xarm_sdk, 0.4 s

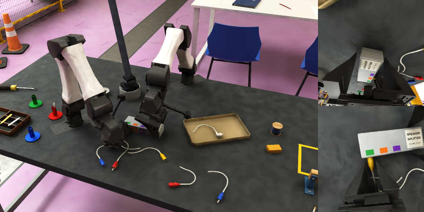R 242 -156 872, -13 50 -86, 78 59 22, 26. L 315 -41 876, -22 -14 -97, 61 -79 -2, 75. Camera 1115 -555 1680, -68 44 -59, 54 84 0
right.set_servo_cartesian([241.8, -155.7, 872.1, 165.7, -27.7, 133.9])
right.set_gripper_position(291)
left.set_servo_cartesian([315.5, -41.4, 875.5, -178.7, 14.9, 37.7])
left.set_gripper_position(846)

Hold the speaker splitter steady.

right.set_servo_cartesian([240.8, -162.3, 884.4, 165.8, -27.9, 133.9])
left.set_servo_cartesian([315.6, -41.6, 876.2, -178.7, 14.9, 37.6])
